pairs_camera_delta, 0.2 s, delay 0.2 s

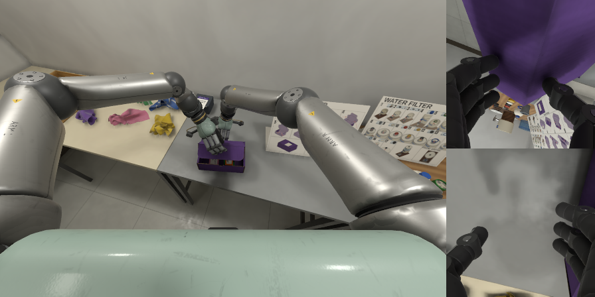R -3 -98 867, -13 39 91, -5 91 -40, 74, tips 0 -47 145, 23 46 146, 0 45 146, -23 45 146. L -11 -14 658, 51 67 54, 9 -66 74, 48, tips 0 34 145, 23 -32 147, 0 -31 147, -23 -31 147. Base. Head 0 56. Camera 1550, 0 -56 -83

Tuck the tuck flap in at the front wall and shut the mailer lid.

R: position x=-1 y=+1 z=-1 rotation rx=+0.0 ry=+0.1 rz=-0.1 thumb thumb_x=+0 thumb_y=+0 thumb_z=+1 index index_x=+0 index_y=+0 index_z=+0 middle middle_x=+0 middle_y=+0 middle_z=+1 ring ring_x=+0 ring_y=+0 ring_z=+0 | L: position x=-3 y=+28 z=+15 rotation rx=+26.2 ry=+2.2 rz=-1.9 grip=-1 thumb thumb_x=+0 thumb_y=+0 thumb_z=+0 index index_x=+0 index_y=+1 index_z=+0 middle middle_x=+0 middle_y=+0 middle_z=+0 ring ring_x=+0 ring_y=+0 ring_z=+0 | base forward=+0 left=+0 turn_left=+0.0
